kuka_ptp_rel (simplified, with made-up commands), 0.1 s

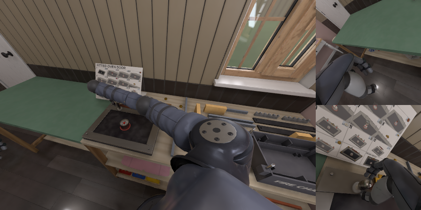R joints 68 17 -49 45 14 -103 96, 696 -330 96, 0 0 -100, 9 -100 0, 35, tips 14 21 124, 24 71 125, 6 72 125, -10 41 61, -22 39 55. L joints 74 29 -63 61 59 -63 16, 738 207 153, 0 0 -100, -97 22 0, 29, tips 15 -24 125, 24 -69 125, 6 -69 126, -10 -40 66, -21 -39 60. Torso joints 658. Base. Head -51 42. Camera 103 -65 596, 47 -57 -67, -77 -63 0

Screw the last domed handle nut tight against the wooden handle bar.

R: PTP_REL {A1 -1.47, A2 2.20, A3 -0.21, A4 4.68, A5 0.62, A6 1.11, A7 -3.21}
R: GRIP(34.2)
R: SET_ring({ring_x 0.0, ring_y -0.5, ring_z 1.9})
R: SET_little({little_x -0.3, little_y -0.6, little_z 1.0})
L: PTP_REL {A1 0.02, A2 0.02, A3 -0.03, A4 0.17, A5 -0.08, A6 -0.08, A7 0.15}
L: GRIP(29.6)
